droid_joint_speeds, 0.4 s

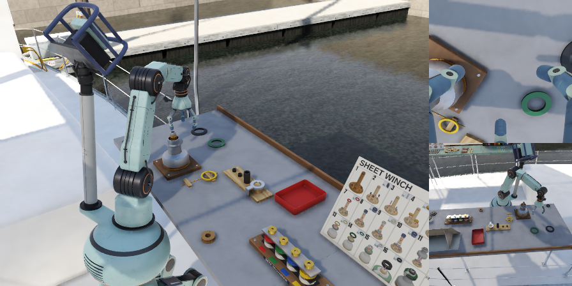R joints -22 8 92 -3 71 40, 420 168 139, -4 1 -100, 95 -30 -4, 104, tips 0 -60 147, 52 30 147, -52 30 147. Torso joints 140. Base. Camera -743 -1010 941, 67 56 -49, 62 -78 -5

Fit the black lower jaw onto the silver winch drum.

[0.03, 0.72, -0.80, -0.02, 0.05, 0.07, 0.27, 0.000, 0.000, 0.000, 0.000, 0.000, 0.000, 0.000, 0.000, 0.000, 0.000, 0.000, 0.000, 0.000]
